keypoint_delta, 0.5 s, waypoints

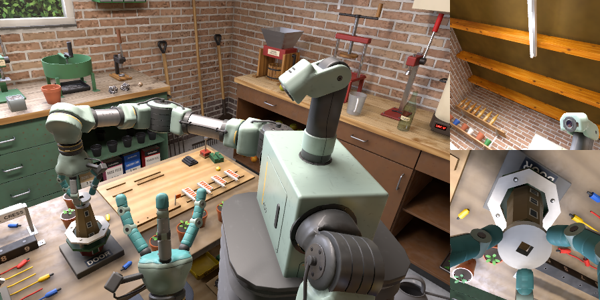R -389 580 754, 0 100 1, -73 1 -68, 47, tips 0 -32 146, 27 15 146, -27 15 145. L -89 338 438, -11 -83 55, 16 -56 -81, 142, tips 0 82 147, 71 -41 147, -71 -41 147. Base. Camera 813, 2 48 88, 100 -5 0

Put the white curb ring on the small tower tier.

R500508501490499489511499509t500506499i493496498m507496498 L500499498500501504500504502 B500500500
